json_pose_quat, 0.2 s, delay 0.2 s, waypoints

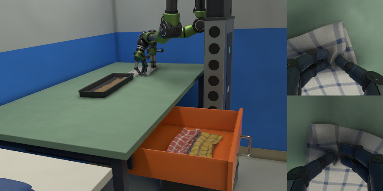R 423 -185 817, -1 3 -100, -44 90 3, 7, tips 0 -7 143, 12 17 146, -12 17 145. L 395 60 816, 0 -3 -100, 25 97 -3, 10, tips 0 9 143, 12 -19 145, -12 -19 145. Base. Camera -527 1688 1204, 47 -84 -28, -88 -47 -5
{"right": {"position": [0.423, -0.185, 0.817], "rotation": [0.001, 0.229, -0.973, -0.015], "gripper": 0.007, "thumb": [0.000, -0.007, 0.143], "index": [0.012, 0.017, 0.146], "middle": [-0.012, 0.017, 0.145]}, "left": {"position": [0.395, 0.060, 0.816], "rotation": [0.001, -0.127, -0.992, 0.014], "gripper": 0.010, "thumb": [0.000, 0.009, 0.143], "index": [0.012, -0.019, 0.145], "middle": [-0.012, -0.019, 0.145]}, "base": [0.000, 0.000, 0.000]}

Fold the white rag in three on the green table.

{"right": {"position": [0.424, -0.189, 0.816], "rotation": [-0.001, 0.229, -0.973, -0.013], "gripper": 0.049, "thumb": [0.000, -0.038, 0.145], "index": [0.012, 0.029, 0.147], "middle": [-0.012, 0.029, 0.146]}, "left": {"position": [0.396, 0.064, 0.817], "rotation": [-0.004, -0.128, -0.992, 0.015], "gripper": 0.047, "thumb": [0.000, 0.034, 0.146], "index": [0.012, -0.028, 0.147], "middle": [-0.012, -0.032, 0.147]}, "base": [0.001, 0.000, 0.000]}
